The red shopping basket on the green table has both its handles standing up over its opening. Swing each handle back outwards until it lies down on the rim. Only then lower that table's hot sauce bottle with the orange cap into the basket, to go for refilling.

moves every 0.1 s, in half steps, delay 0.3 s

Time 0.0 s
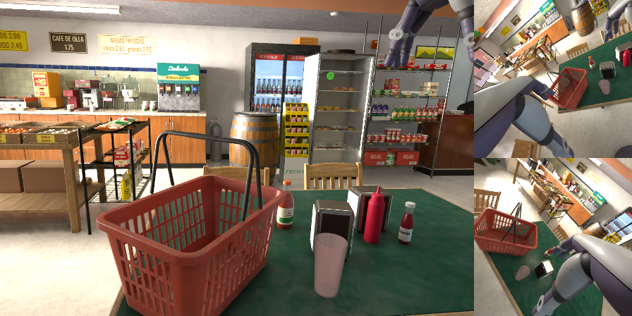C514 R577486372501600500451500587106t516488636i528615637m506616638r482616634 L527470311500600501549501413106t517512636i528385637m505384638r482384634

hold
R496502502500498503500
R489508503501496508500
R481514507500494516500
R474518511497492521500
R467524516497492527500
R460530518498492533500
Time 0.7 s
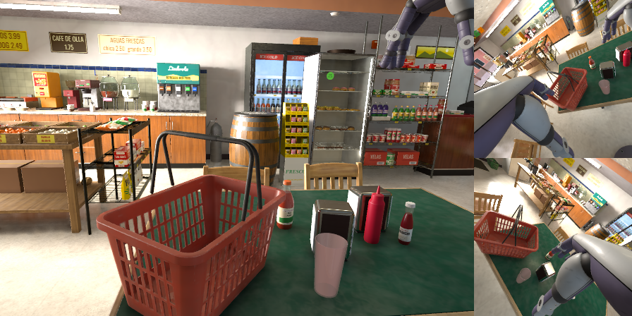C514 R575487373496600500449498586106t516488636i528615637m506616638r482616634 L527470311500600501549501413106t517512636i528385637m506384638r482384634

R459532519498494536500
R457534521497496537500
R457536524497498537500
R459538525498500536500
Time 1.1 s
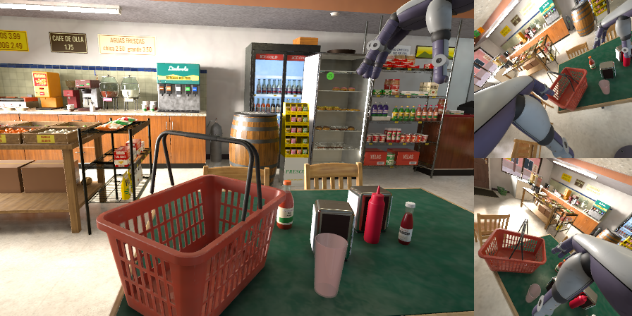C514 R566492376475597497445489583106t516488636i528615637m506616638r482616634 L527470311500600501549501413106t517512636i528385637m505384638r482384634

R460538524498504536500
R463538523499506534500
R465538525501508533500
R465538525501510533500
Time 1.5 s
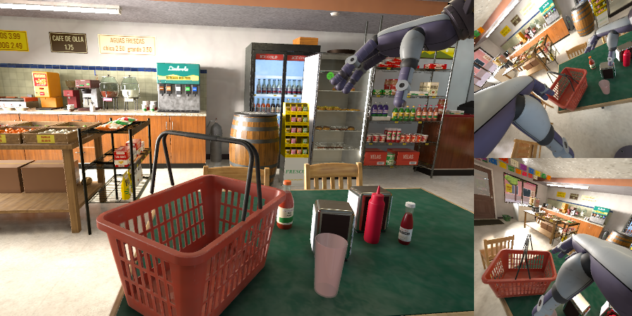C514 R556500381450586494449476583106t516488636i528615637m506616638r482616634 L527470311500600501549501413106t517512636i528385637m506384638r482384634

R466540523502512531500
R466540523502514528500
R466540523503516527500
R464540522506516524500
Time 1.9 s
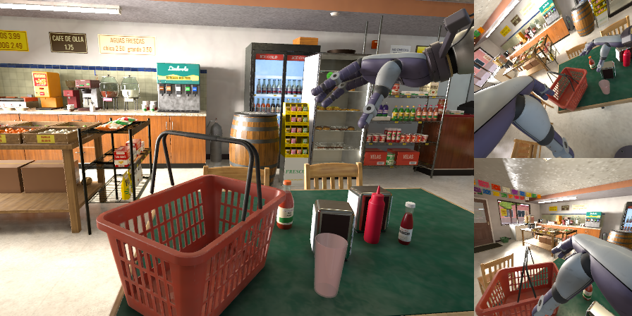C514 R547508386430571498462465586106t516488636i528615637m505616638r482616634 L527470311500600501549501413106t517512636i528385637m505384638r482384634

R464540522507518522500
R464540519508518521500
R464540516511520518500
R463538515512522516500
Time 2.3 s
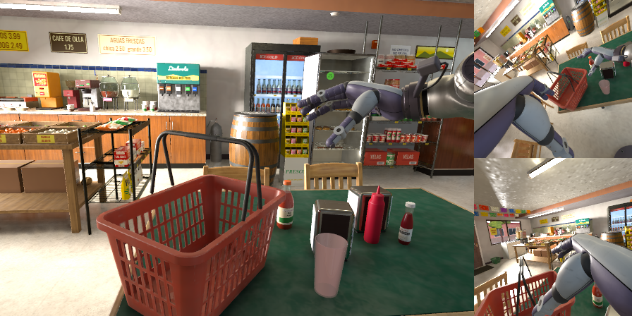C514 R539516392418556509480457588106t516488636i528615637m505616638r482616634 L527470311500600501549501413106t517512636i528385637m506384638r482384634

R464536513514524515500
R465536512516524512500
R469530507516520509500
R473526506515518508500
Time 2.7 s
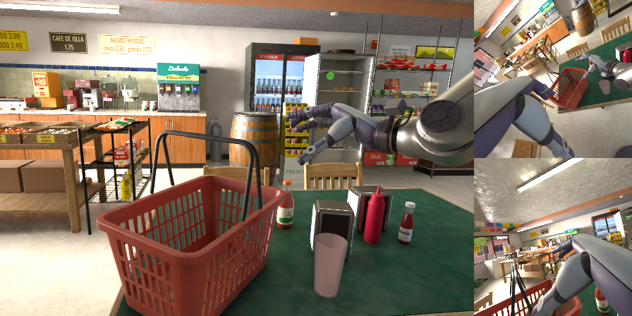C514 R531525396414544527500448585106t516488636i528615637m505616638r482616634 L527470311500600501549501413106t517512636i528385637m505384638r482384634

R480520504513516506500
R485516502509512505500
R492508501506506502500
hold
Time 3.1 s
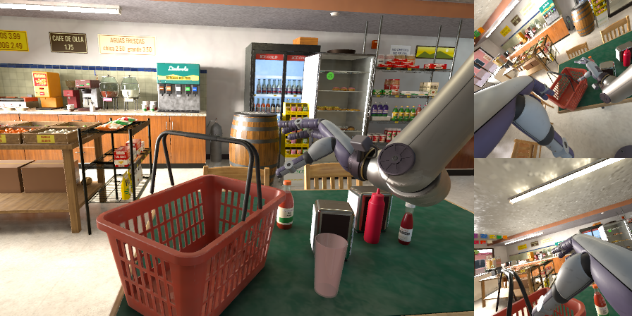C514 R525531399417534544516439578106t516488636i528615637m506616638r482616634 L527470311500600501549501413106t517512636i528385637m505384638r482384634

hold
R496504502
R479518508499500501500
R461534516
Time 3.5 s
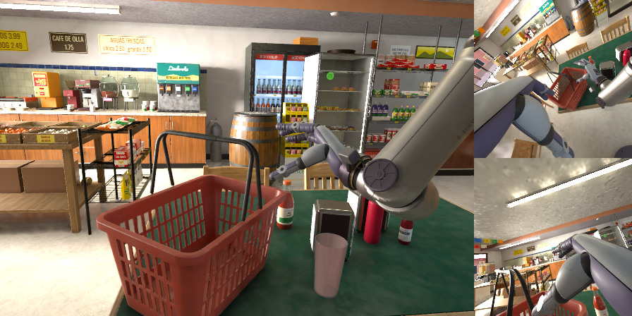C514 R523532399418531549520436574106t516488636i528615637m505616638r482616634 L527470311500600501549501413106t517512636i528385637m506384638r482384634

R452538518
R451532516
R458526517
R474520520
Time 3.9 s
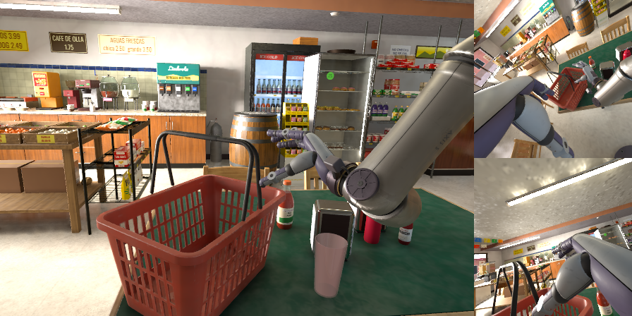C514 R518537401418531548521437575106t516488636i528615637m505616638r482616634 L527470311500600501549501413106t517512636i528385637m505384638r482384634

R496504529
R516490539
R530490545
R533500548
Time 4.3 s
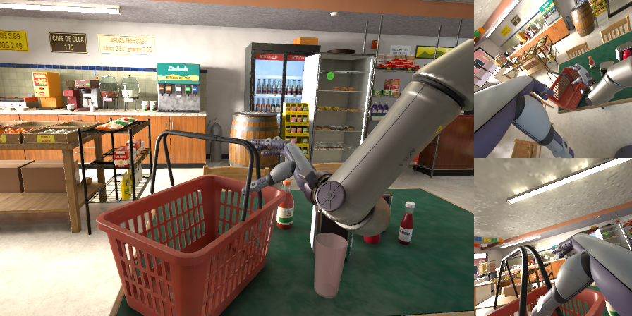C514 R510542405418531548520437575106t517487636i528615637m505616638r482616634 L527470311500600501549501413106t517512636i528385637m506384638r482384634

R533512548
R530522545
R525530538
R520536531
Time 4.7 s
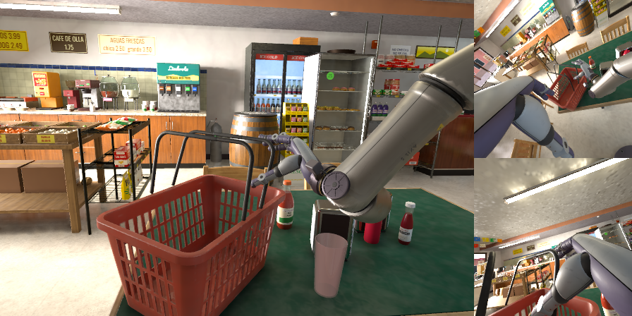C514 R516541416418531548521437575106t517487635i528615637m505616638r482616634 L527470311500600501549501413106t517512636i528385637m506384638r482384634

R516536525
R508530515
R495504493
R483478471
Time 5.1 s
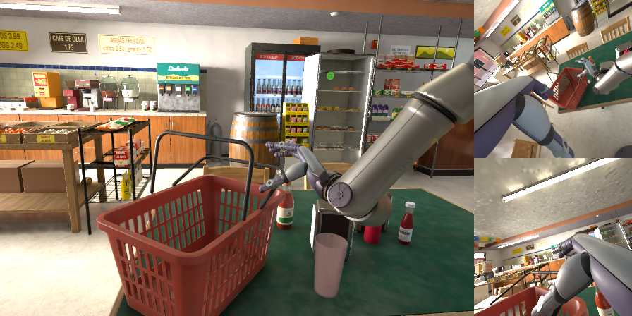C514 R521548424418531548520437575106t517487636i528615637m505616638r482616634 L527470311500600501549501413106t517512636i528385637m506384638r482384634

R467464450
R458464433
R450472421
R447482418
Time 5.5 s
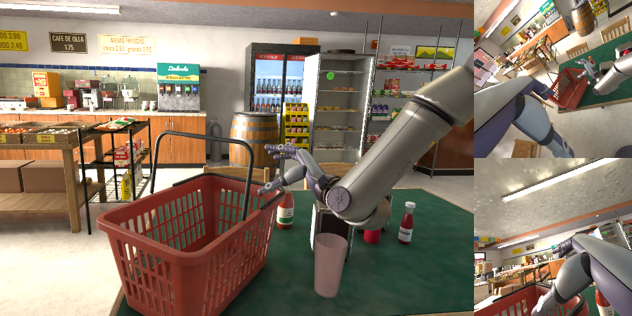C514 R519547421418530548521437575106t517487636i528615637m505616638r482616634 L527470311500600501549501413106t517512636i528385637m505384638r482384634

R452486428
R461488441
R466494448
R466502448500500500500
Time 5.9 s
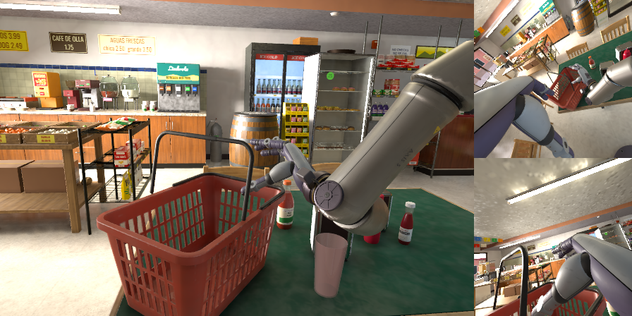C514 R508542403418530549521437575106t517487636i528615637m506616638r482616634 L527470311500600501549501413106t517512636i528385637m506384638r482384634

R469512451
R470522455
R475532462
R480536469
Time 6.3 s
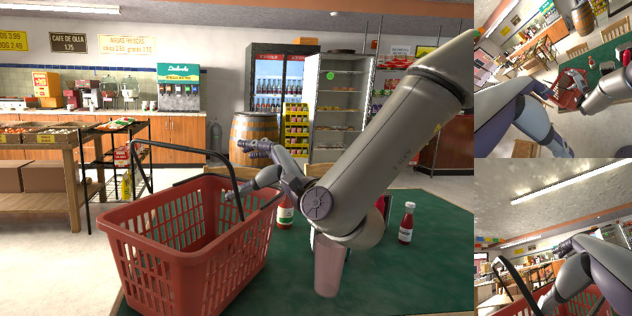C514 R501541392418530549521437575106t516488636i528615637m506616638r482616634 L527470311500600501549501413106t517512636i528385637m506384638r482384634

R484536475
R491532484
R505514486
R520492483
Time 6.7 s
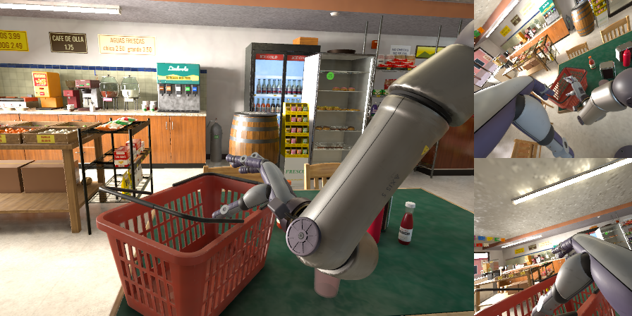C514 R496548384418531549521437575106t516488636i528615637m506616638r482616634 L527470311500600501549501413106t517512636i528385637m506384638r482384634

R536476478
R545470473
R548468470
R545470470
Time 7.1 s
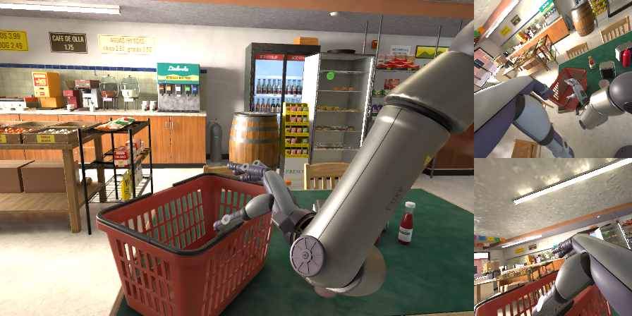C514 R498549380418530549521437575106t516488636i528615637m506616638r482616634 L527470311500600501549501413106t517512636i528385637m505384638r482384634

R537476477
R525486484
R512494492
hold
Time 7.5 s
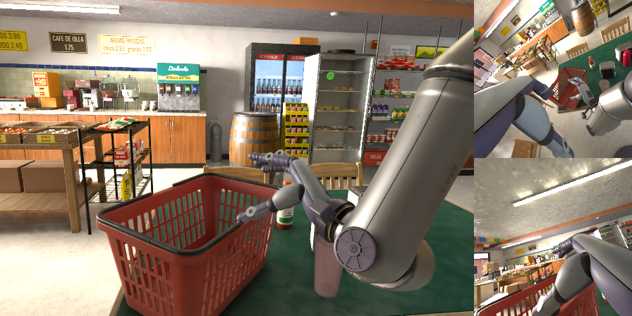C514 R509543374418531549521437575106t516488636i528615637m505616638r482616634 L527470311500600501549501413106t517512636i528385637m505384638r482384634

hold
R502500510496496502500t500503501i500497501m500497500r500497500
R505502521493492502500t500508501i499492501m500492500r501492500
R510504531489488503500t500512501i499489501m500488500r501488500
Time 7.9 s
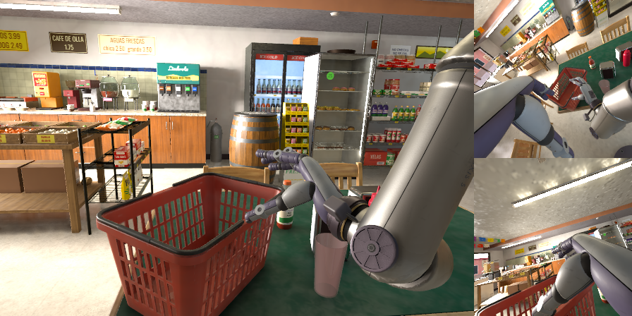C514 R511541372418531549521437575106t516488636i528615637m505616638r482616634 L527470311500600501549501413106t517512636i528385637m506384638r482384634

R512506538486486504500t500512500i499489500m500488500r501488500
R517508547482484505500t500511500i499490499m500488500r501488500
R520508555481482507500t500511500i499490500m500488500r501488500
R521508561481482507500t500513500i499490500m500488500r501488500
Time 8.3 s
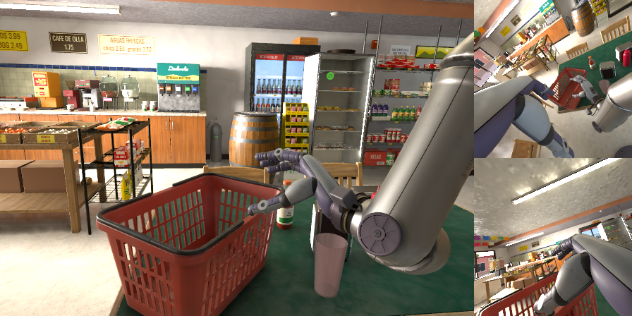C514 R512542377414532541517442580092t517497637i527605639m506607638r483606634 L527470311500600501549501413106t517512636i528385637m505384638r482384634

R521508564479482505500t500502500i500499500m500500499r500495500
R522508565480482504500t500511500i500494500m500498500r500497500
R522506565485484502500t500501500i500499500m500497500r500498500
R519506565487484499500t500503500i500496500r500497500
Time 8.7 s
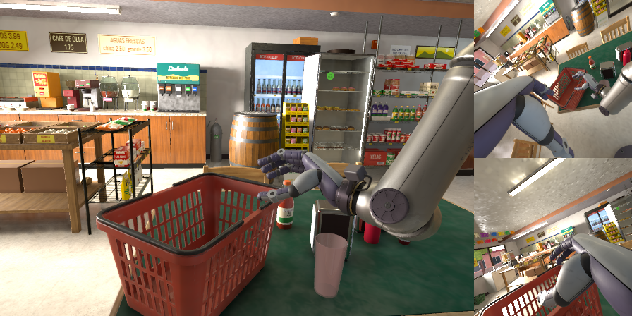C514 R516544388409532524508456589065t517511637i526593638m506592638r485592634 L527470311500600501549501413106t517512636i528385637m505384638r482384634

R521506564489484498500t500500499i500496500m500495500
R522506565490486496500t501514498i499492499m500497499
R521506564493488493500t500501500i500499500m500498500
R519504563495488490500i500499500
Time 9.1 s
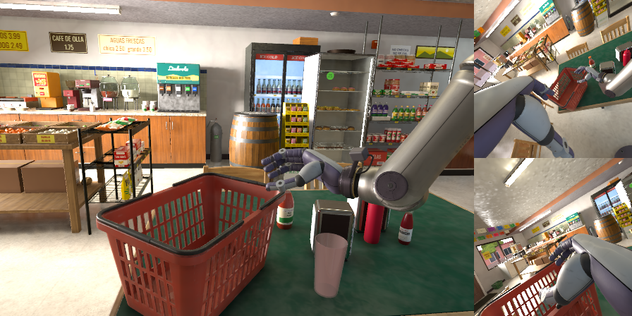C514 R520546402406533508496467594060t517514637i526591638m505590638r485589634 L527470311500600501549501413106t517512636i528385637m505384638r482384634

R519504563496488486500i500502500
R519506563499490483500
R518506561500492482500
R518504561503494479500
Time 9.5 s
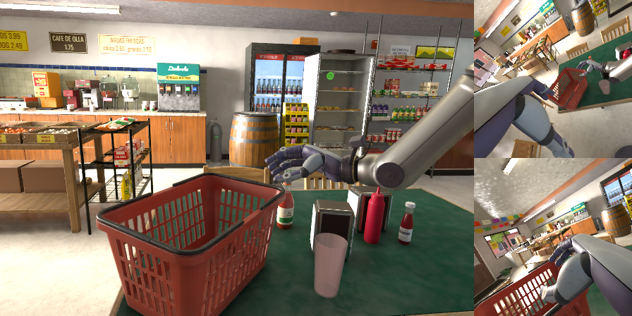C514 R525547416408539496484473595054t517517637i526587638m505587638r485589634 L527470311500600501549501413106t517512636i528385637m506384638r482384634

R518502561504496477500
R518504561507498474500
R516506560508500473500
R516506560508504473500
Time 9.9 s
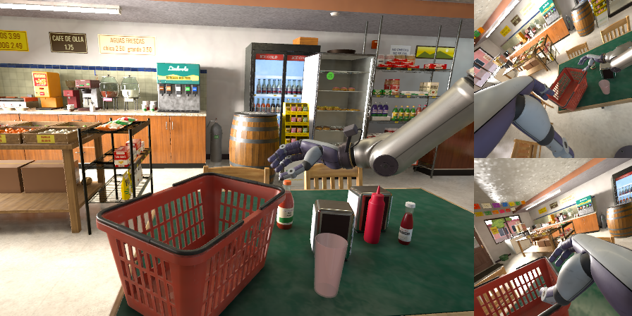C514 R529549429416553491474475593055t516516637i526588638m506587638r485589634 L527470311500600501549501413106t517512636i528385637m505384638r482384634

R515504559510506471500
R516506557512508471500
R516508557512510471500
R513508557514512469500
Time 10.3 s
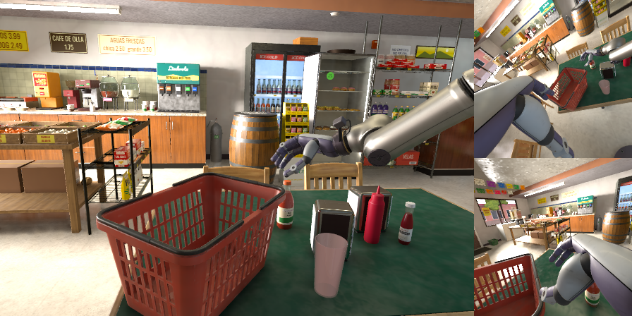C514 R533551442429570494469476592055t516516637i526588638m505587638r485589634 L527470311500600501549501413106t517512636i528385637m506384638r482384634

R515510559517514469500
R513510557515516471500
R513514557517516472500
R510518555520518472500
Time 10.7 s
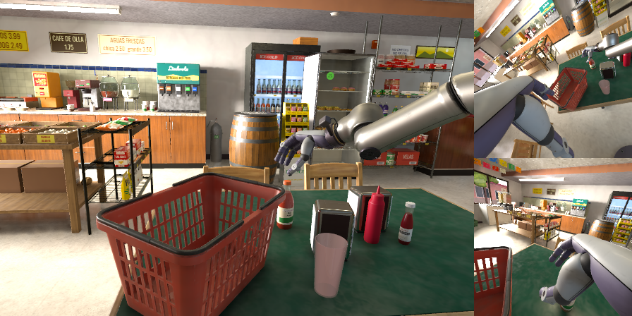C514 R537554456447584507471474592055t516516637i526588638m506587638r485589634 L527470311500600501549501413106t517512636i528385637m506384638r482384634

R510520555523520475500
R510522552523518477500
R508526545521516479500
R506524535519514482500
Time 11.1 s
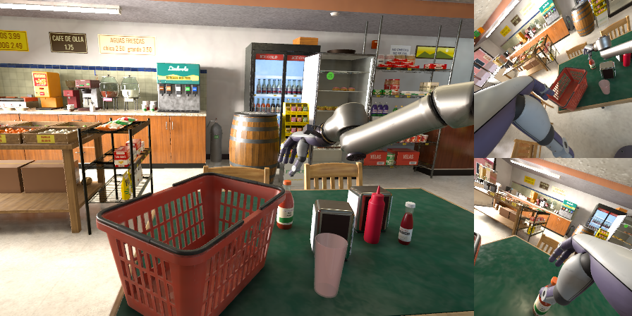C514 R541558468468592524477468592055t516516637i526588638m506587638r485589634 L527470311500600501549501413106t517512636i528385637m506384638r482384634

R507522528518512486500
R504520520512508492500
R502516513508506494500
R500508506
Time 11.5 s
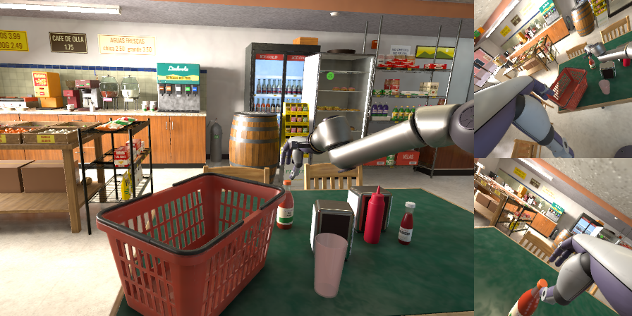C514 R544563478486590541482457588055t516516637i526588638m506587638r485589634 L527470311500600501549501413106t517512636i528385637m505384638r482384634

hold
hold
hold
R501514501496498499500t500501500i500499500r500495500
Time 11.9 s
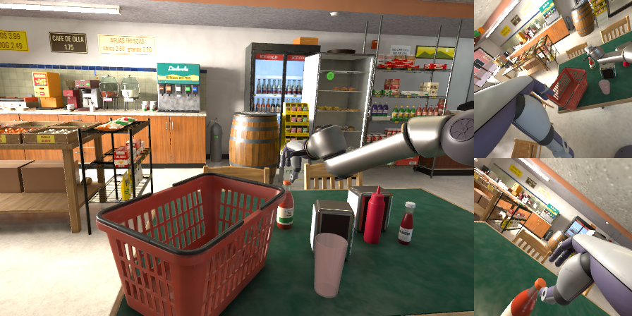C514 R545566480491588546483453587055t516516637i526588638m506587638r485589634 L527470311500600501549501413106t517512636i528385637m506384638r482384634

R504532504491496498500t500509499i500495500m500498500r501494500
R503548508489496498500t500503500i500498500r500498500
R501556511489496498500t500505500i500495500m500495500r500495500
R498548511494496498500t500503500i500495500m500495500r500495500
R498534511m500495500
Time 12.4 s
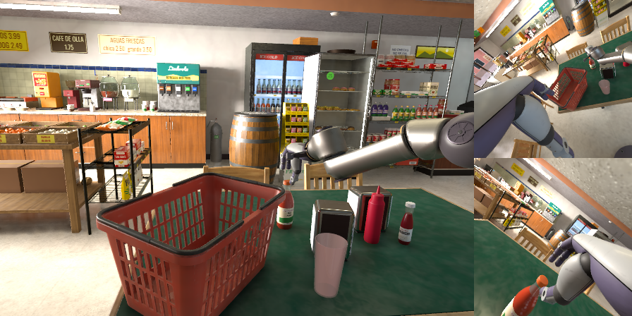C514 R545569481491590543481456588053t517517637i526587638m506587638r485585634 L527470311500600501549501413106t517512636i528385637m505384638r482384634

R498518506t500504500i500495500m500495500r500497500
R499506501t500506499i500496499m500498499r500498500
Rr500497500
Rt500506499i500497500m500499500r500496500
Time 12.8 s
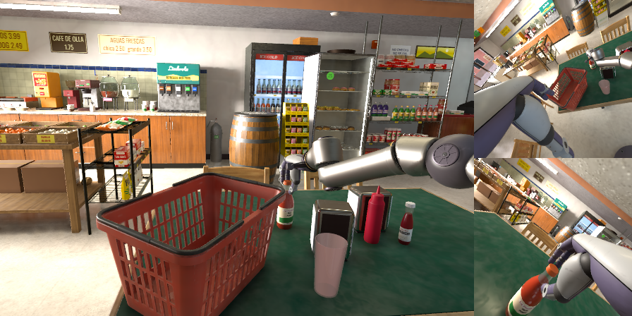C514 R545579483491592538478461589042t517523637i525581638m505581638r486580634 L527470311500600501549501413106t517512636i528385637m505384638r482384634

Rr500496500
Ri500499500
Rt501504500i500498500m500498500r500498500
Rt501505499i500497499m500497499r500498500
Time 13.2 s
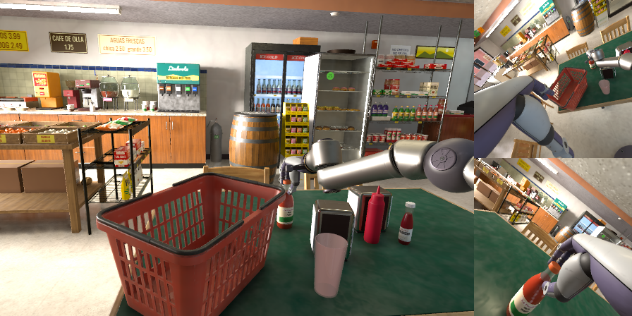C514 R545580483491592538479461589034t517527636i525576637m505579637r486577634 L527470311500600501549501413106t517512636i528385637m506384638r482384634

R500492500t501506499i500496499
R500482500t501507499i500495499m500497500r500498500
R497466497t501507499i500495499m500498500
R494452495t500507499i500496500m500497500
R492440491i500497500r500498500
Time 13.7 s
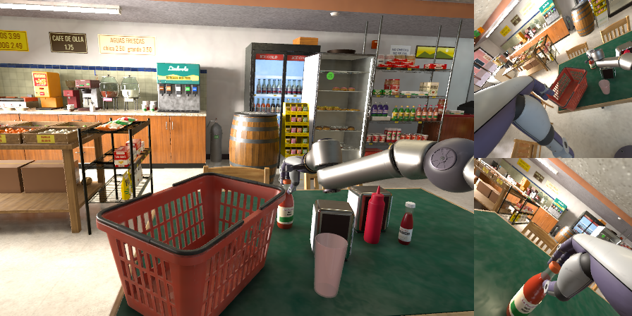C514 R545580483491592538479461589029t517530636i525575637m505576637r486573634 L527470311500600501549501413106t517512636i528385637m506384638r482384634

R489438488t499500500i500500501m500499500r500498500
R488446487t500499500i500499500m500499500r500497500
R491462489t499494502i500503501m500501501r500499500
R497480495t500499502i500498501m500497501r500495500
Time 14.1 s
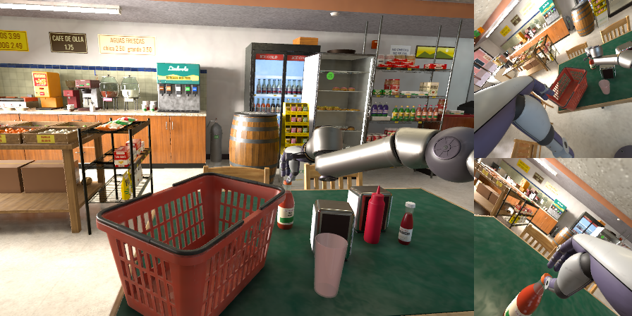C514 R544570482491592538479461589018t517537635i524570637m505573637r486571634 L527470311500600501549501413106t517512636i528385637m506384638r482384634

Rr500495500
Rt500503500i500496500m500496500r500495500
R500500500t500505500i499494500m500495500r500495500
Rt500505500m500495500r500495500
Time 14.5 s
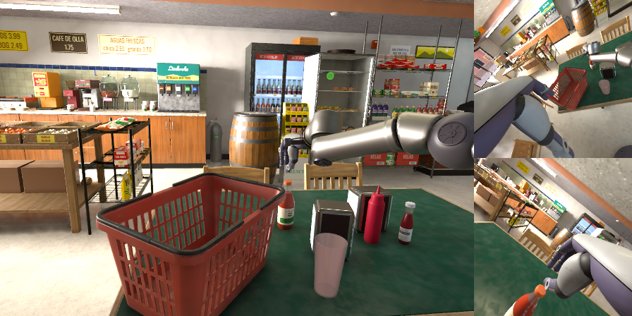C514 R542561480491592538479461589022t516534636i524571638m505573638r487568634 L527470311500600501549501413106t517512636i528385637m506384638r482384634

Ri500495500m500495500r500495500
Rt500504500i499494500m500495500r500495500
Rt500504500m500495500
Rt500505500i499494500m500495500
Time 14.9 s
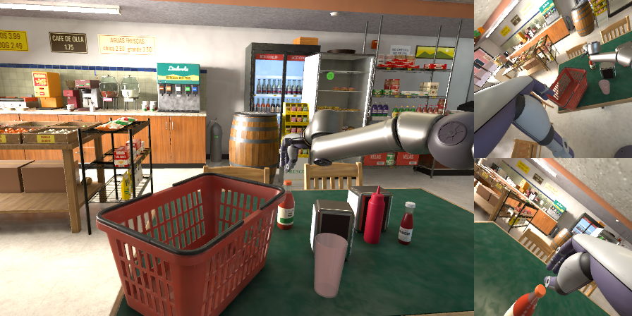C514 R542561480491592538479461589011t517538637i524564638m505567638r487561634 L527470311500600501549501413106t517512636i528385637m506384638r482384634

Rt500496500i501506500m500503500r499509500
Rt500489500i501512500m500510500r499511500
Rt500483500i502517501m500514500r499515500
Rt500486500i501514500m500514500r499509499
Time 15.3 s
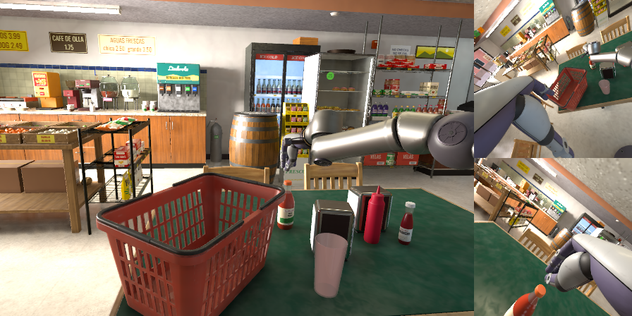C514 R542561480491592538479461589000t517543637i523558638m506561638r488557634 L527470311500600501549501413106t517512636i528385637m505384638r482384634

Rr499511500
hold
Ri500501499m500501500
hold
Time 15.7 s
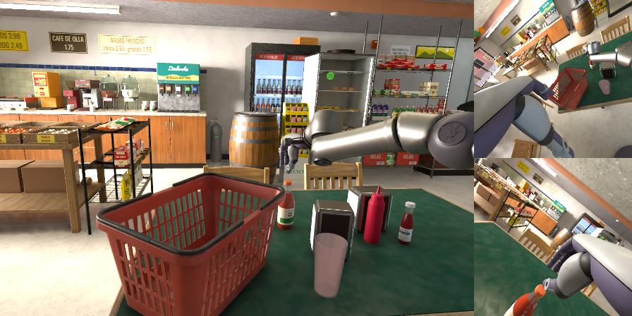C514 R542561480491592538479461589028t517529637i524574639m505573638r486571634 L527470311500600501549501413106t517512636i528385637m505384638r482384634

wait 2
R500502500t500497500i500503500m500503500r500503500
R508508499t500492500i501508500m500508500r499508500
R514516499497500500500
R514518499
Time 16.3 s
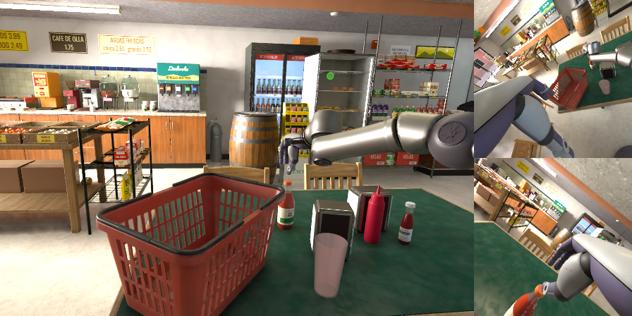C514 R542561480491592538479461589036t517525637i525577638m505578638r486578634 L527470311500600501549501413106t517512636i528385637m506384638r482384634

R510522498499498499500
R510524501499498499500
R507528504497498500500
R505534507
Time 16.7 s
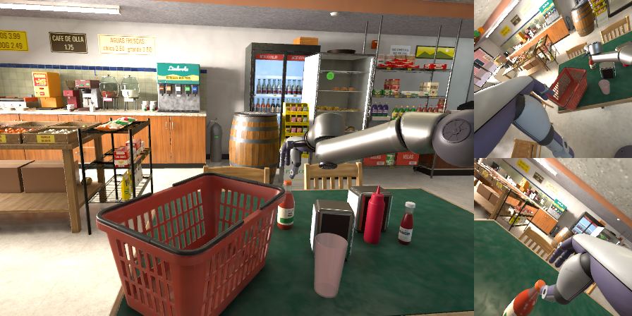C514 R544564480491592537479462590050t517518637i526585638m506585638r485586634 L527470311500600501549501413106t517512636i528385637m506384638r482384634

R501536508497500500500t500503500i500497500m500497500r500497500
R499538510t500507500i500498500m500498500
R498538509499500499500t500504500i500498500m500497500
R499534507t500503500i500499500m500499500r500496500
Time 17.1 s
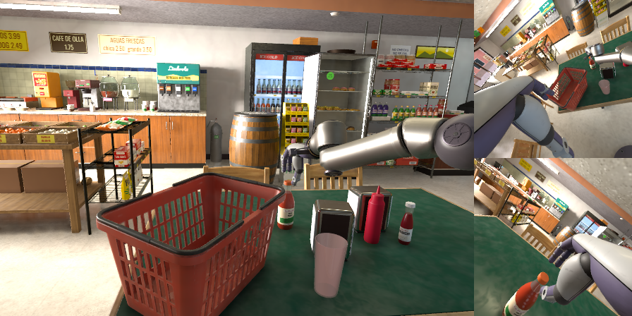C514 R546570480491593536477463590051t517518637i526585638m506586638r485586634 L527470311500600501549501413106t517512636i528385637m505384638r482384634

R498524506t501512498i499492499m500495499
R500514506t500501500i500498500m500497500
Rt500505499i500497500
Rt499494501i500501501
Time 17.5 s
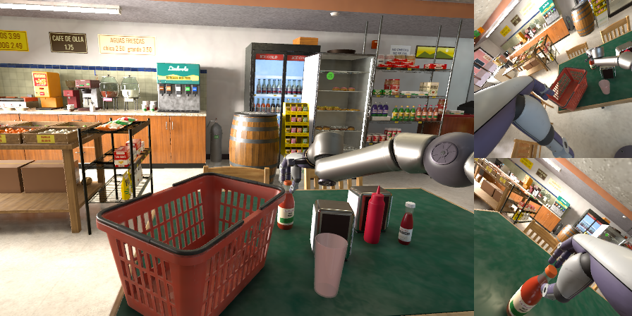C514 R545578482491593534477465591044t517522637i525583638m505583638r485583634 L527470311500600501549501413106t517512636i528385637m505384638r482384634

Rt500497500i500498500m500497500r500496500
Ri500496500m500495500r500495500
Ri500495500m500495500r500495500
Ri500496500m500495500r500495500
